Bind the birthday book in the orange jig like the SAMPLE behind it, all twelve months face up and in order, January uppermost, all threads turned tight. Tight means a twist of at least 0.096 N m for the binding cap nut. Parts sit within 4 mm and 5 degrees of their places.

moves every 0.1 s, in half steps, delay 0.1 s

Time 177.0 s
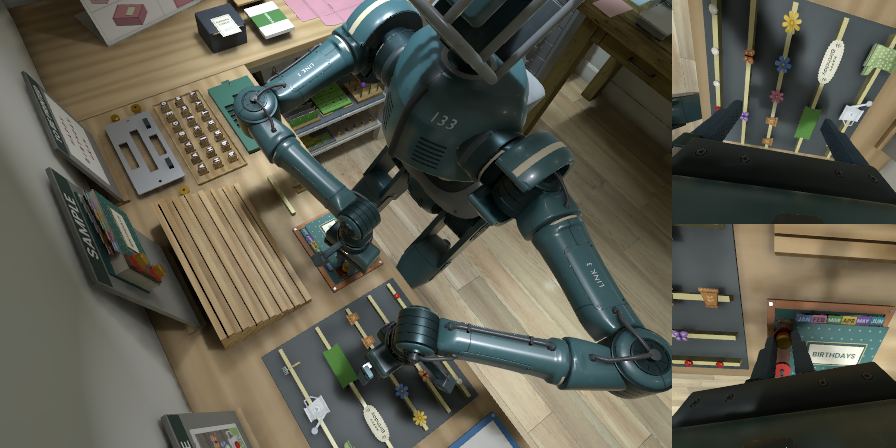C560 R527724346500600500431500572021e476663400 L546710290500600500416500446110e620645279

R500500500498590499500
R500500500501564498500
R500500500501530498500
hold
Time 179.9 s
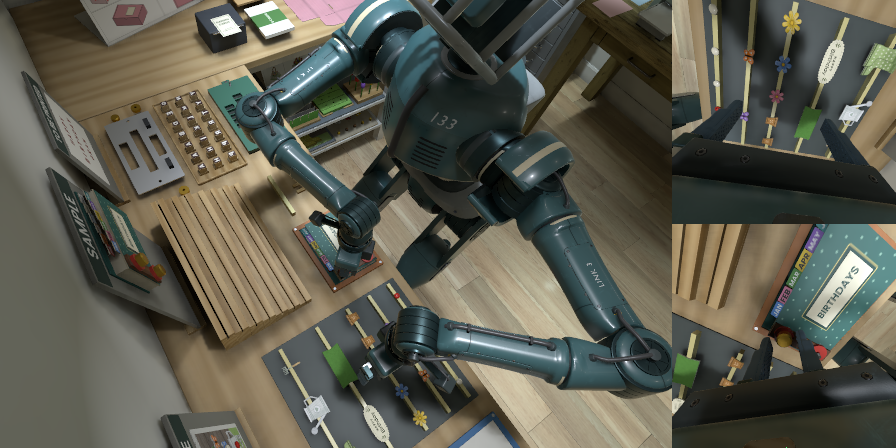C560 R527722346500600500524500597034e477667401 L546710290500600500416500446110e620645279

R502432501
R500448500
R500470500
R500486500
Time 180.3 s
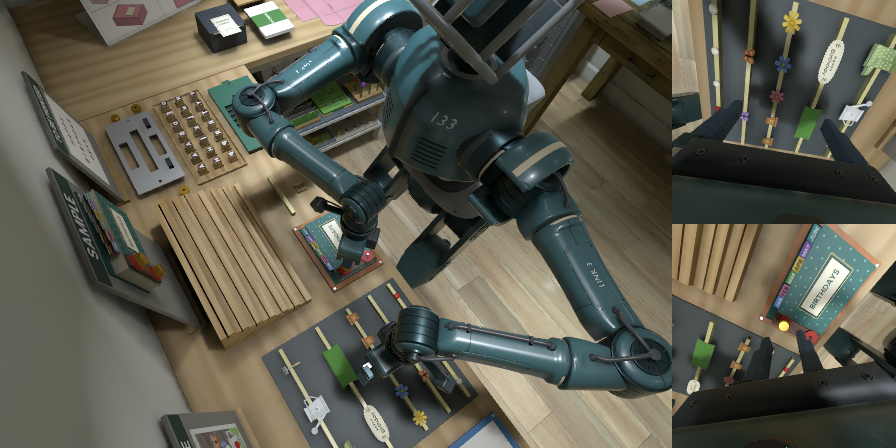C560 R527709346500600500524500597034e476661400 L546710290500600500416500446110e620645279

hold
hold
R500502500
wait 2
R500502500
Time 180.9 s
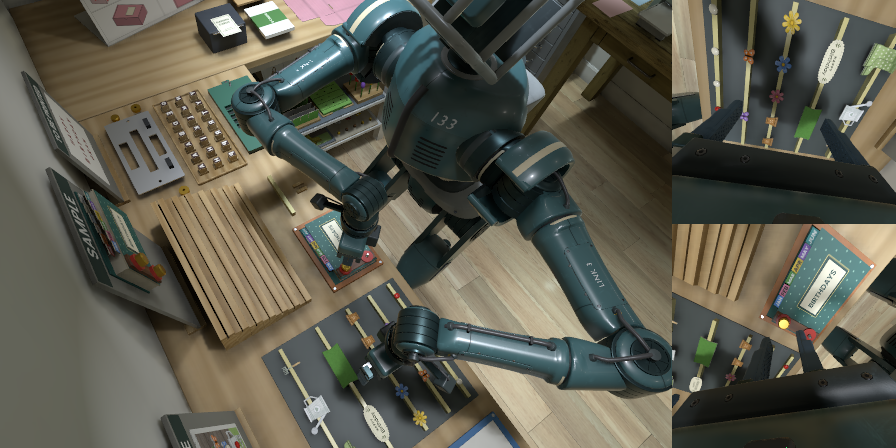C560 R527707346500600500524500597034e476660400 L546710290500600500416500446110e620645279

hold
hold
hold
B500498505
B500492518
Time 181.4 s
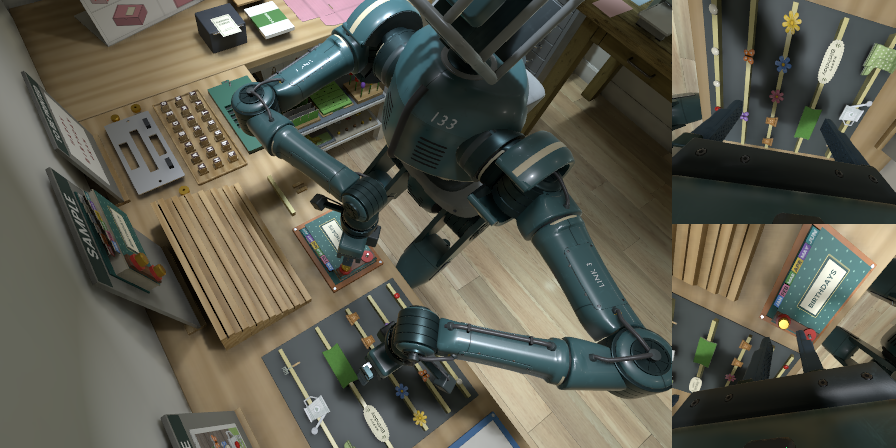C560 R527707346500600500524500597034e476660400 L546710290500600500416500446110e620645279

B499484535
B499478551
B499474560
B499473562
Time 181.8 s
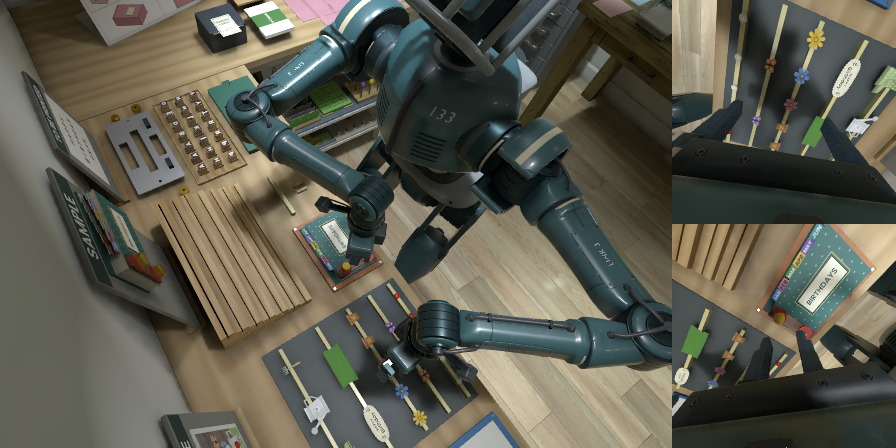C560 R531707347500600500513500599034e474660395 L556710293500600500423500436110e629645288

R500500500 B499475556
B500480545
B500488527
B500496510
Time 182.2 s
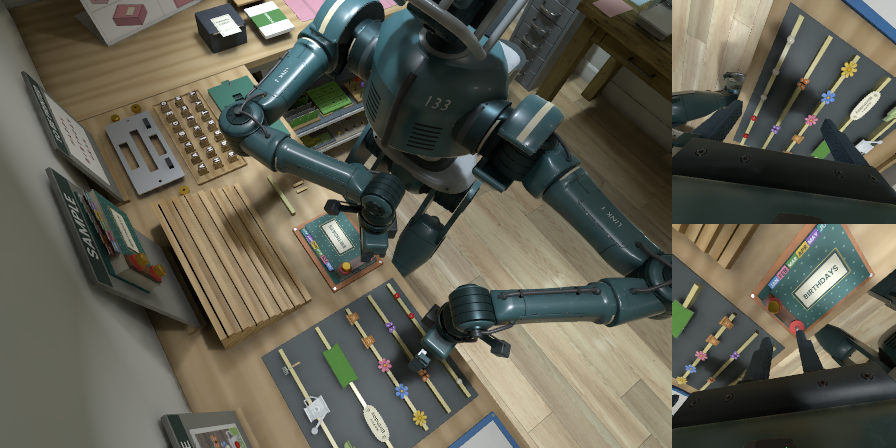C560 R535707349500600500497500600034e472660387 L569710300500600500434500425110e642645308

hold
hold
hold
hold
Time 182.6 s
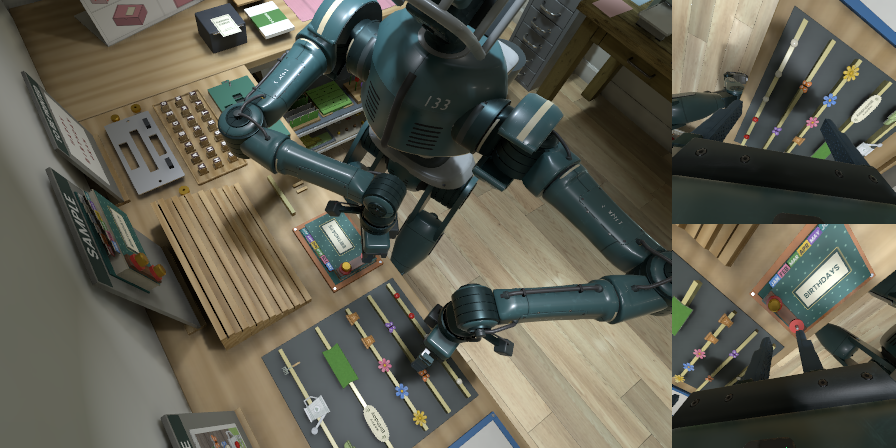C560 R535707349500600500496500600034e472660386 L569710300500600500434500425110e643645310

R476502516500490500500
R449504534500480500500
R420504553500470500500
R402506566500462500500
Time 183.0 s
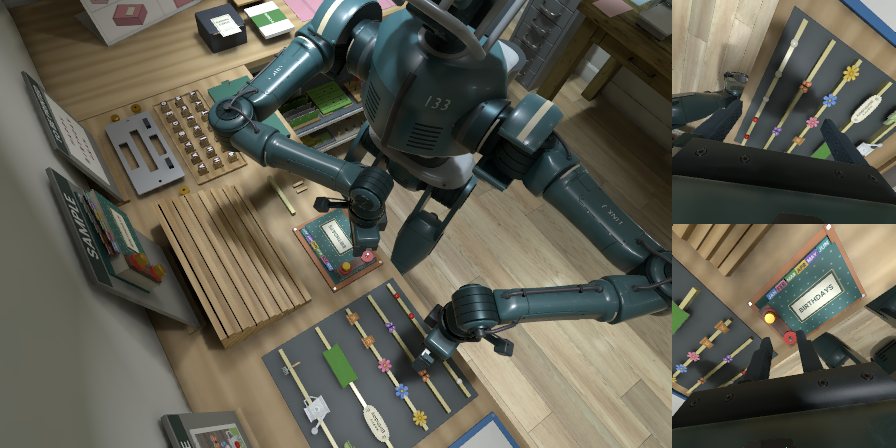C560 R528708354500600500486500599034e467660390 L569710300500600500434500425110e643645310

R392506573500458500500
R390506575500456500500
R388506575501456501500
R390506572501458501500
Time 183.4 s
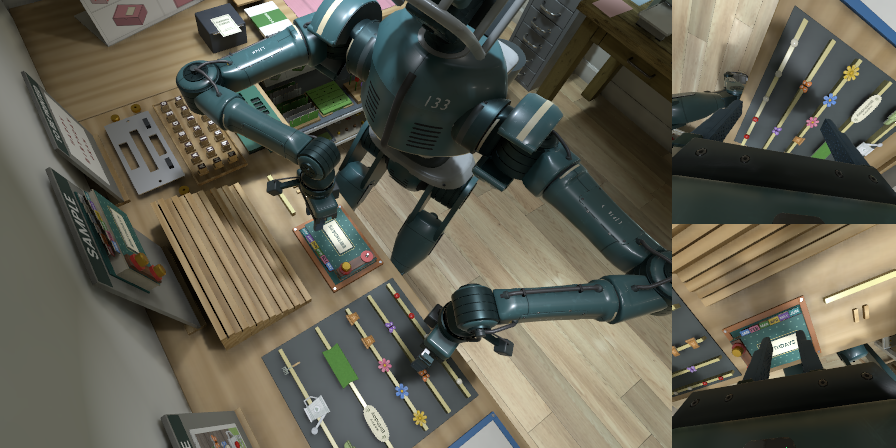C560 R505709369500600499456501590034e448660412 L569710300500600500434500425110e643645310

R389506573501456501500
R388506575501456501500
R390506575500456503500
R390506575500456503500
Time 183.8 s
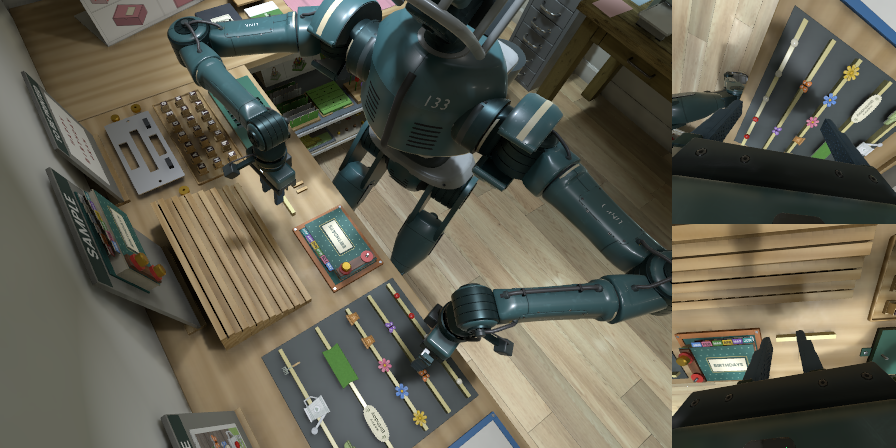C560 R480710385500600500429500571034e438658442 L569710300500600500434500425110e643645310

R389506573501456501500
R388506575500456500500
R389508576501456501500
R389508576501456501500
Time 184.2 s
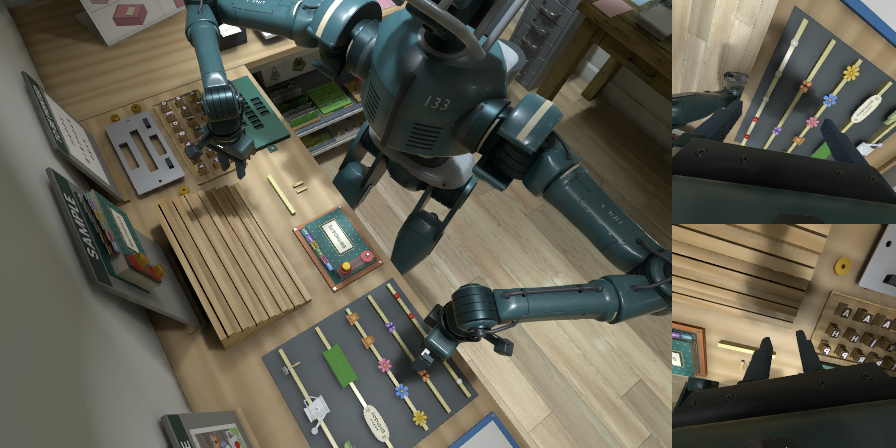C560 R456712401500600500410501544034e441654471 L569710300500600500434500425110e643645310

R389506573501456501500
R392504573500456503500
R390506575500456503500
R390506575501456501500
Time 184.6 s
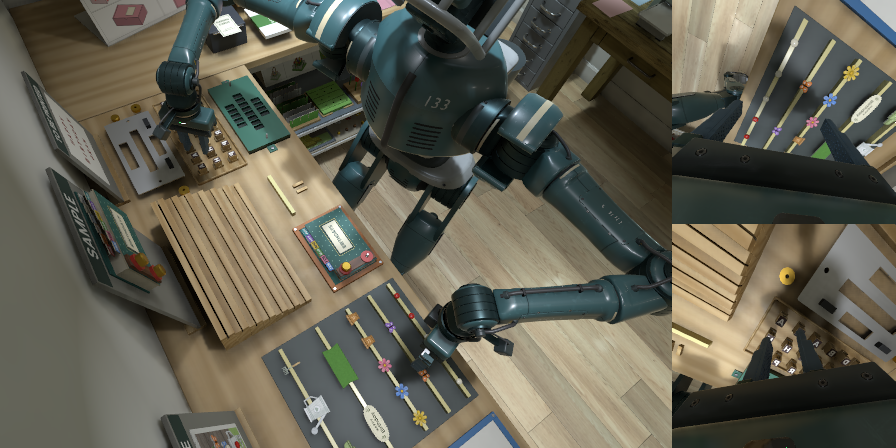C560 R433713417500600500401500513034e448651488 L569710300500600500434500425110e643645310

R390506575501456501500
R392506573500456500500
R389506576500454500500
R392506573501454501500
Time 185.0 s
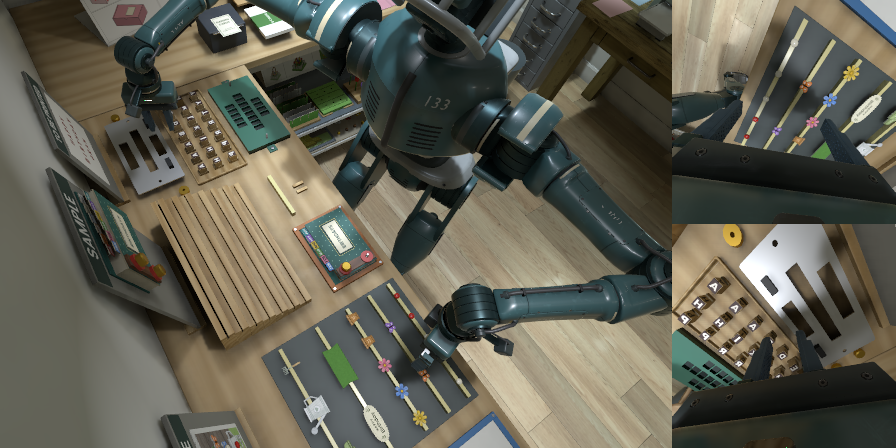C560 R408714433501600500402501481034e451650493 L569710300500600500434500425110e643645310

R393508572501456501500
R393508572501456501500
R402514560500458503500e474508458
R413522549500462503500e470508445
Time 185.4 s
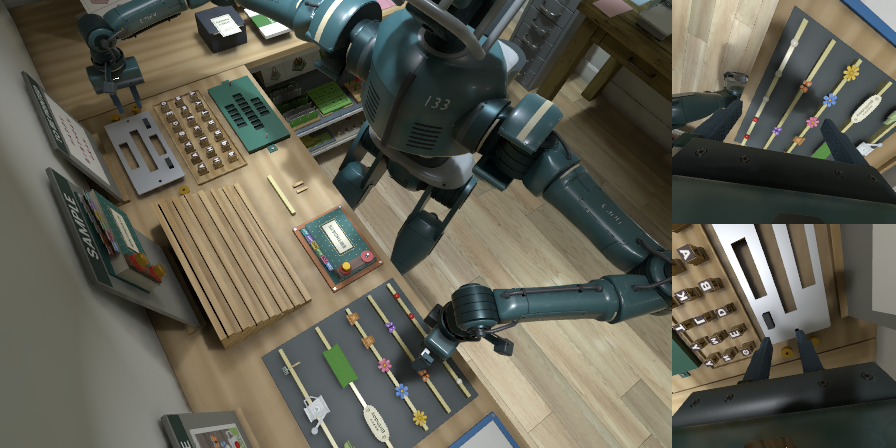C560 R385716449501600500413501451034e448651489 L569710300500600500434500425110e643645310

R427530532501468501500
R448544508501476501500
R470544490501484501500
R489526489
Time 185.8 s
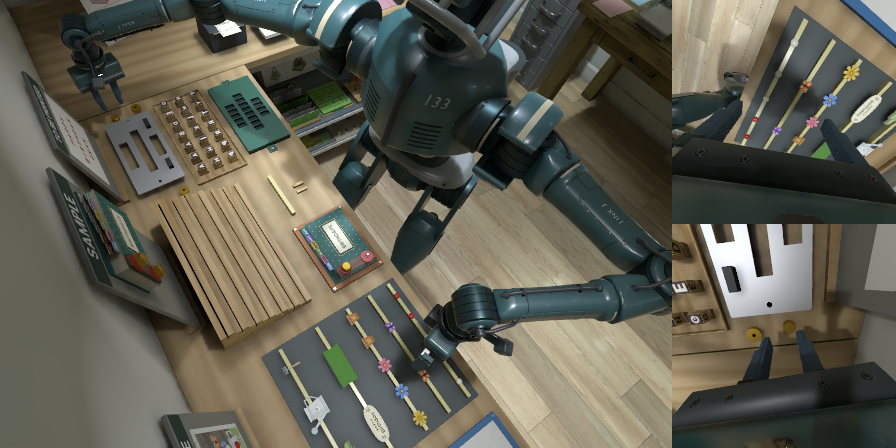C560 R371723455500600500425500434034e442655476 L569710300500600500434500425110e643645310

hold
hold
hold
hold
hold
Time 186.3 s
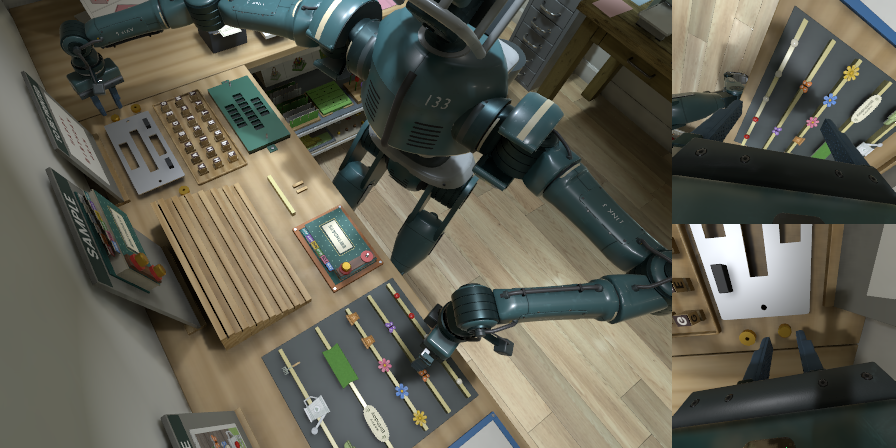C560 R370725454500600500426500433034e441656472 L569710300500600500434500425110e643645310

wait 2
R499520499
R497540500
R499542501
R500530500
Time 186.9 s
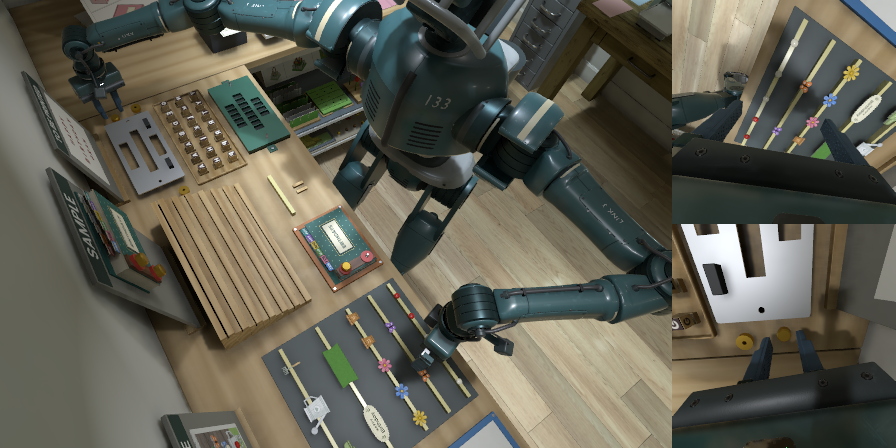C560 R370730454500600500426500432034e441658470 L569710300500600500434500425110e643645310

R500516500
hold
R500500500
hold
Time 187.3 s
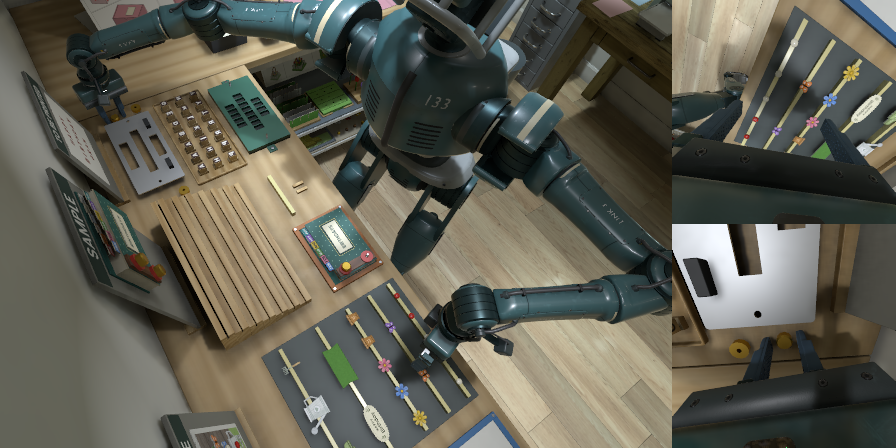C560 R370734454500600500426500432034e441660469 L569710300500600500434500425110e643645310

hold
hold
hold
R500500500500500500480
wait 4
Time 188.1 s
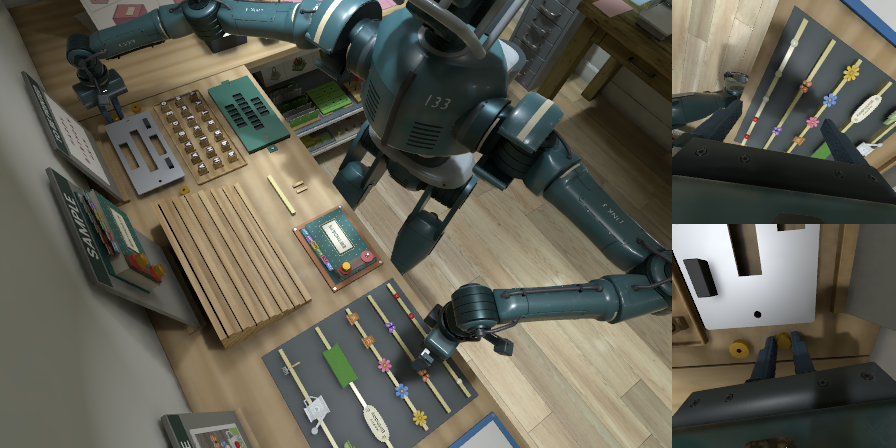C560 R370734454500600500426500432021e441660469 L569710300500600500434500425110e643645310

hold
R506486503500496500492
R516464510500490500500
R533444510500480500500
R555434498500466500500
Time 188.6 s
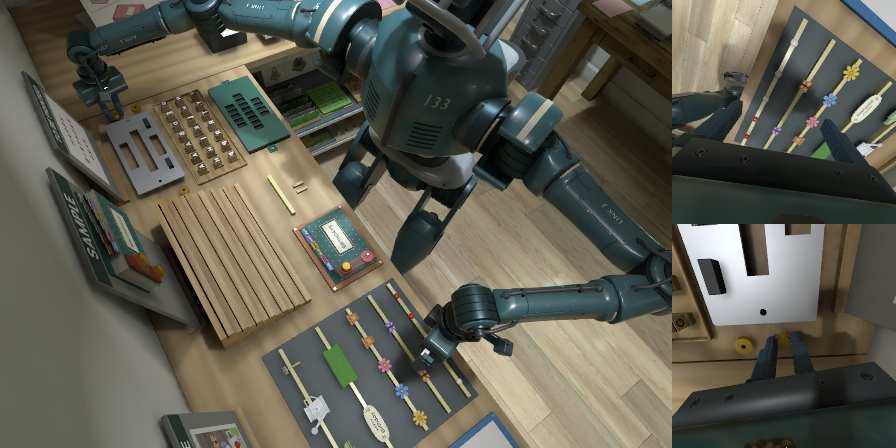C560 R371730455500600500429500430020e442658473 L569710300500600500434500425110e643645310

R575438484500456500500
R593462460499450499500
R605486438500444497500
R608498430501442499500
